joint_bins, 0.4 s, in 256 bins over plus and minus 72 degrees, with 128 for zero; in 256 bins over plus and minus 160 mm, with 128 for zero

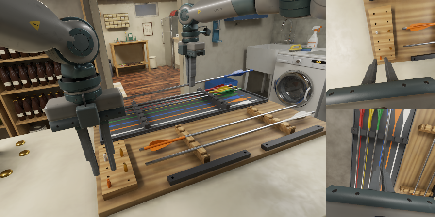R joints 107 31 -117 53 -67 85 118, 773 -362 139, -1 0 -100, -98 18 1, 8. L joints 119 21 -124 110 -70 62 64, 547 84 99, 0 0 -100, -21 -98 0, 24. Torso joints 712. Base. Camera 202 128 373, 78 -47 -42, -54 -84 -7

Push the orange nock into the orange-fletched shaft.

122 125 125 128 128 119 132 1 128 128 128 128 128 128 128 49 128 128 128 128
